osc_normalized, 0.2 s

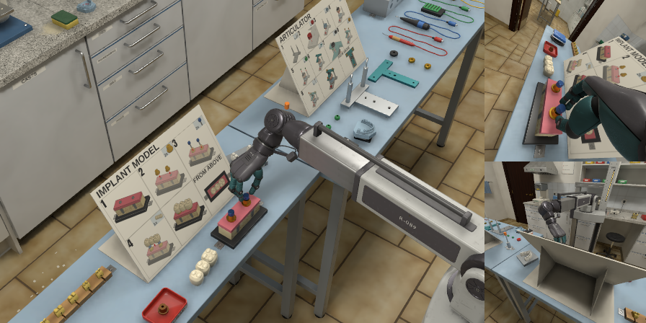R 709 -34 978, -2 6 -100, 44 90 5, 23, tips 15 31 121, 23 70 123, 6 67 123, -9 31 78, -18 32 70. Base. Camera 118 890 2227, 38 -59 -71, -84 -54 -1

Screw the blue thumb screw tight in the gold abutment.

[-0.006, 0.007, 0.006, -0.009, -0.007, 0.163, 0.41, -0.005, -0.075, 0.018, 0.006, 0.005, 0.000, 0.000, 0.033, 0.006, 0.005, 0.007, 0.021, -0.007, 0.001, 0.014, 0.000, 0.000, 0.000]
